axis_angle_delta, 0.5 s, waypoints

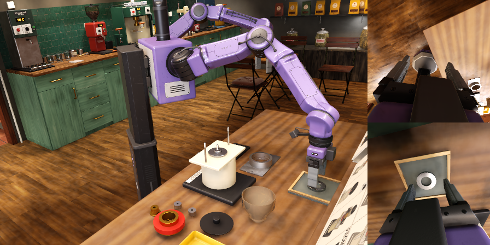R 351 -669 54, 0 0 -100, -84 -55 0, 74. L 586 36 254, 0 0 -100, 0 -100 0, 94. Base. Camera -294 -1361 633, 26 89 -38, 95 -32 -8

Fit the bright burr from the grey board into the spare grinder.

right position: 0.8 0.4 -3.2
left position: 0.0 0.0 0.0
base: 0.0 0.0 0.0
